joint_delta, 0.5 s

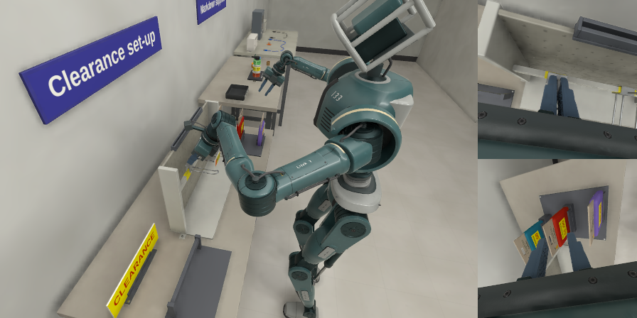R joints -11 66 25 105 -106 80 -91, 431 -490 300, 47 11 -88, -88 -7 -48, 30. L joints 76 44 -79 107 -131 79 67, 560 185 307, 56 4 -82, 6 -100 0, 4. Torso joints 479. Base. Camera 220 861 900, 19 -76 -62, -96 -26 3

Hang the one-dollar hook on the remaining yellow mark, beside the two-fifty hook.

L471488490464472463501498
